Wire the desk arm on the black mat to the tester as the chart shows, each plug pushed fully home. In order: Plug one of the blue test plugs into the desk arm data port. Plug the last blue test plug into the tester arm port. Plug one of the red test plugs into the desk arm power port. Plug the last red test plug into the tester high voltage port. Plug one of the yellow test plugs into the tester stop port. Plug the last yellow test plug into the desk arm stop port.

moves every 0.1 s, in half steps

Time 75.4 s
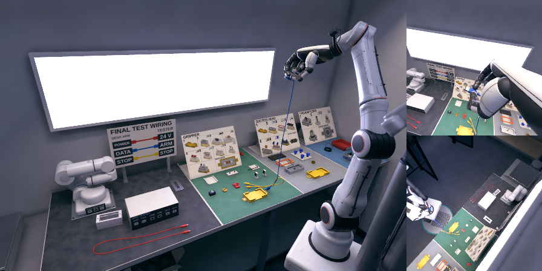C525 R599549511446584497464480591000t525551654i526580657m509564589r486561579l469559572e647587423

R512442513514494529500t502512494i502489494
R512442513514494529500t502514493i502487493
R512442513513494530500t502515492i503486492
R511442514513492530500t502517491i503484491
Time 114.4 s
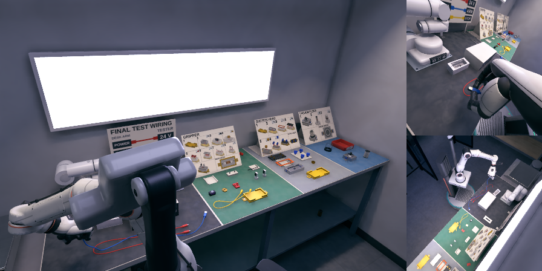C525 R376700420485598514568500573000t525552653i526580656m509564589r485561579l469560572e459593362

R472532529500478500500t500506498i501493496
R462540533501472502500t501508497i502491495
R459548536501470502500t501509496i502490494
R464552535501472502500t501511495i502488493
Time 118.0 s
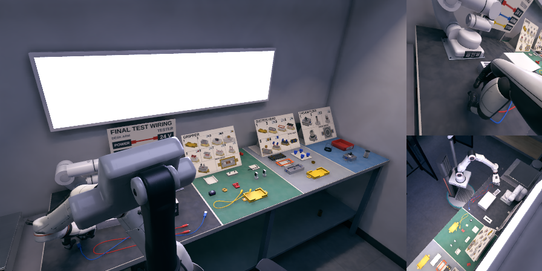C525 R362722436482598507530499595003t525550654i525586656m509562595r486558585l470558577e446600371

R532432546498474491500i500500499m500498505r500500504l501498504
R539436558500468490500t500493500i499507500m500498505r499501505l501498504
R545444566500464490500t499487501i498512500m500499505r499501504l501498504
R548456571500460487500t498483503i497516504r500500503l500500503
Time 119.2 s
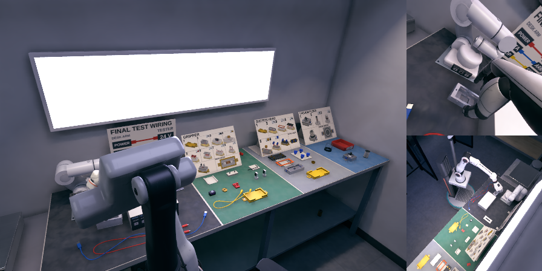C525 R384708469500600500467500594054t522515677i521618678m509562605r486557594l470555584e466593378

R502500499
hold
hold
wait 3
R500498497
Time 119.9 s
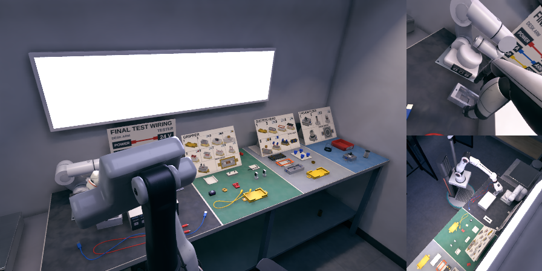C525 R384708469500600500467500594054t521515677i521618678m509562605r486557594l470555584e466593378

hold
hold
R502500499i500499500
R503512500t500501500
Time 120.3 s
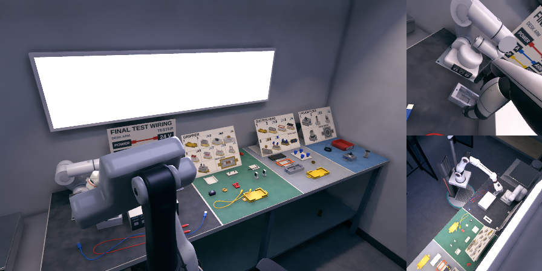C525 R384709469500600500467500594054t521515677i521618678m509562605r486557594l470555584e466593378

R504528499
R504544499
R503552500
R503546500
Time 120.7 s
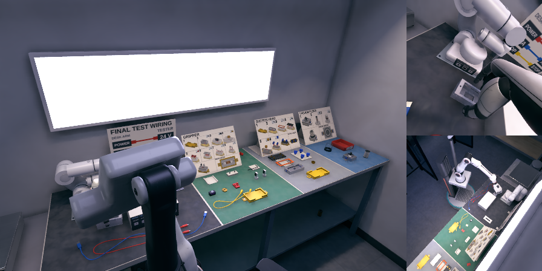C525 R384719469501600500467501594053t521515677i521617678m509562605r486557594l470555584e463595381

R503534500501498502500
R503522500
R502512499
R502504499
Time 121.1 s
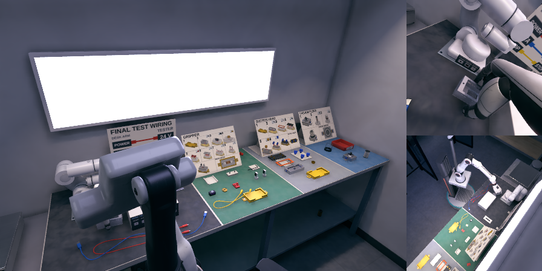C525 R384724469500600500466500594053t521515677i521617678m509562605r486557594l470555584e461597383

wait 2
Rt500502500i500497500
Rt500506498i500491492
Rt500510491i501488484
Rt501512482i502490481
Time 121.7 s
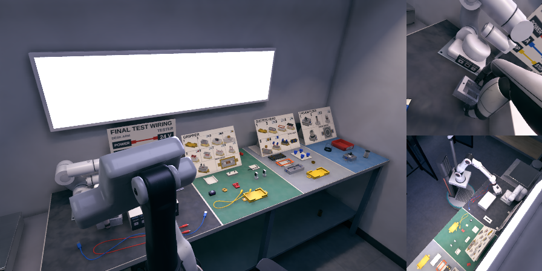C525 R384724469500600500466500594041t521522674i521606669m509562605r486557594l470555584e461597383

Rt501507486i501497491
Rt500508493i500499498
Rt499511492i501491497
Rt500503496i500497499
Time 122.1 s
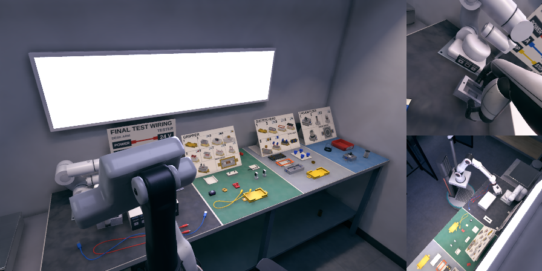C525 R384724469500600500466500594030t522531660i522604660m509562605r486557594l470555584e461597383

Rt501503498i501494499m500500498r500500498l500501499
Rt501506500i501490498m500499495r500500496l501501496
Rt501509499i502489497r500500496
Rm500500495r500500496l501501496
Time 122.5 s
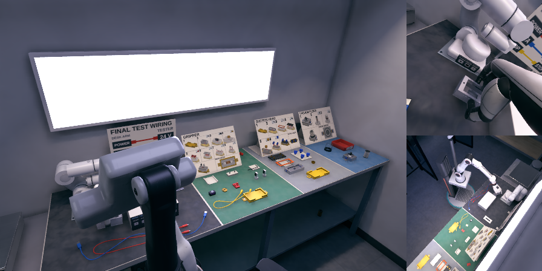C525 R384724469500600500466500594031t522530659i523602659m509561602r486557591l470556582e461597383

Rt501510497i501492497m500500495r500500496l501501497
Rt501509497r500501496l501501497
Ri501493498m500500496r500501496l500501497
R503498498t501508498m500500496r500501496l500501497
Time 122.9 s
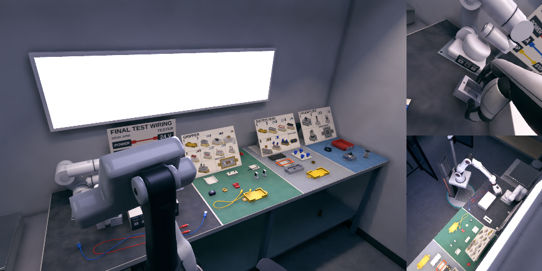C525 R384724469500600500466500594030t523530659i523602659m509561596r486558585l470558577e461597383

R505498494500502500500t501507498i501493498m500500496r499501496l500501497
R506498488m500501496r499501496l500501497
R511498482500502500500r499501497
R513498478t500507499i501494498m500502498r500502498l500501498
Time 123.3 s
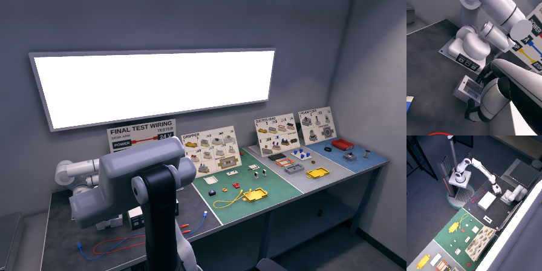C525 R385724467500600500468500595031t523530659i523602659m509562590r486559581l469559573e462596382

R512496476500502500500
R512498476500502500500
R512498479500502500500r499502499
R511498484t501506498
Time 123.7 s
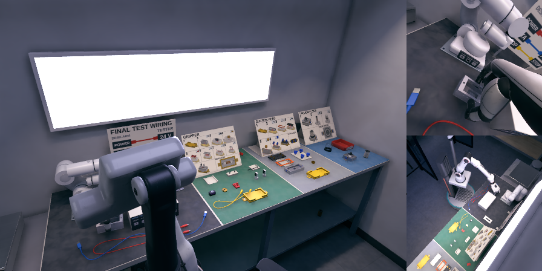C525 R388724462500600501469499595032t523530659i523602659m509564589r486561579l469560572e464594379

R507498490499502498500
R507500492t500505499i500495499
R502498496t500502500i500498500r500499500
Rt500500501i500501501
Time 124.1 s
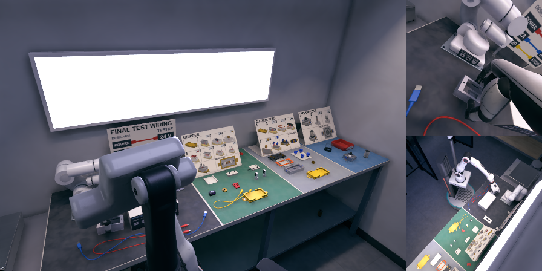C525 R389724460500600500470500595032t523529659i523602659m509564589r485561579l469560572e464594378

Rt499499503i500501503
Rt498498504i499502504r500501500
Rt500499504i499501505
Rt500496508i499505510m500499502r500500502l500499502
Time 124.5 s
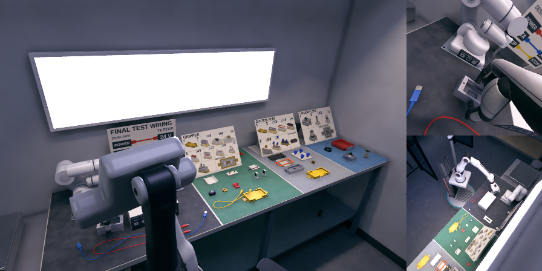C525 R389724460500600500470500595036t521527663i522605664m509564589r486561579l469560572e464594378

Rt500494512i500503512m500499508r500496505
Rt499496510m500499508r500497508l501497507
Rt501499505i500503505m500500509r500499505l502496506
Rt500499502i500504503m500500508r500500503l501498507
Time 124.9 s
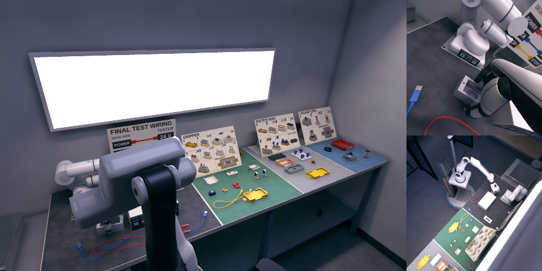C525 R389724460500600500470500595043t521521675i522609676m509562597r486558586l469557577e464594378

Rt499499501m500500506r500500503l501499505
Rt500498500m500500504l500501504
Rt500499500r500500503l501500503
Rr500500503
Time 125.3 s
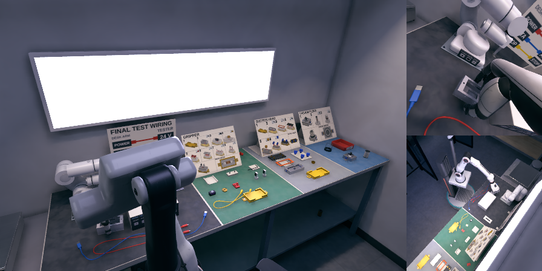C525 R389724460500600500470500595046t522520676i521613678m509562605r486558590l469556584e464594378

Rr500500503
hold
Rr500499502
hold
R502496499
R503482498
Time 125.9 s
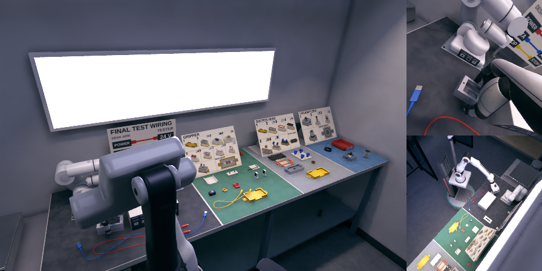C525 R389724460500600500470500595047t521520677i521613678m509562605r486557594l470555585e464594378

R501466494501502502500
R496444485501510504500
R491432474501520504500t501501499i500497495
R480434453500536507500t501504498i500498499r500500499
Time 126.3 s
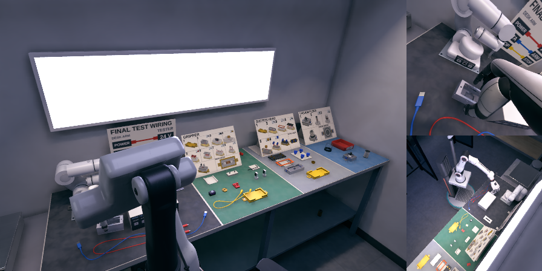C525 R387713457498600501478498597045t521520676i522611677m509562605r486557594l470555585e469591372

R470452433500550510500t501509499i501492500m500500497r500501497l500501497
R465476424501556512500t500501497i500497492m499500500r500501500l500501500
R461496422501560512500t500503490i501492480m500500501r500500501l500500501
R463516420500560513500t501506481i501495482
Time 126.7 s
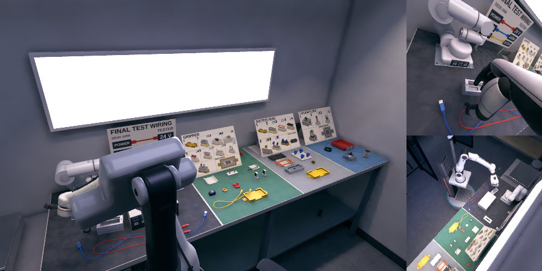C525 R380706442489599506519497598035t522526672i522603666m509562605r486557593l470556584e466591367

R463528423500558513500t501505485i502492490
R467538430500552510500t501506490i502490498
R473546440499544508500t501509497i501489500
R483546460498530507500t501510498i501495500
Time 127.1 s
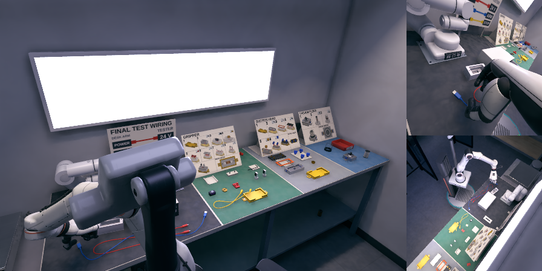C525 R372714427484598513556498583020t524535655i525591657m509562606r486557594l470556585e452596366

R492538479498516504500i500496500
R498524491
R500510497
R503502500t500501500
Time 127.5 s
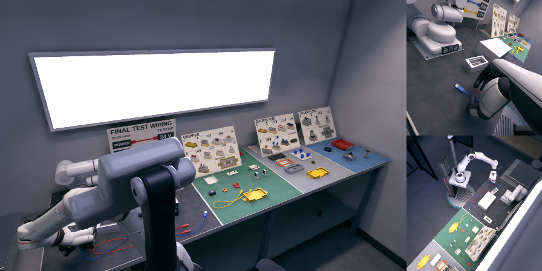C525 R370720424484598513562500578011t525542654i525588657m509562605r486557594l470556585e447599366

Rt500502500
Rt500502500
Rt500501499i501497499m500500499r500500499l501500499
Rt500503499i501495498m500500496r500500496l501500496
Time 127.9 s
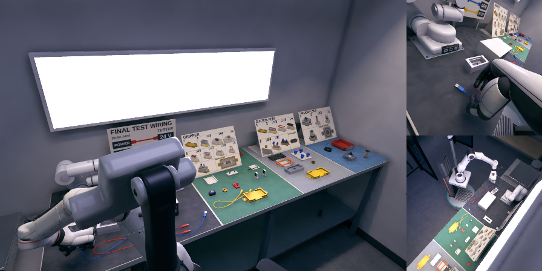C525 R371720424484598513562500579009t525544654i525587657m509562605r486557594l470556585e447599366

Rt500501500i500501500m499500500r499500500l501500500
Ri499502501r500500501l500500501
Ri499503501l500500502
Rm500500501
hold
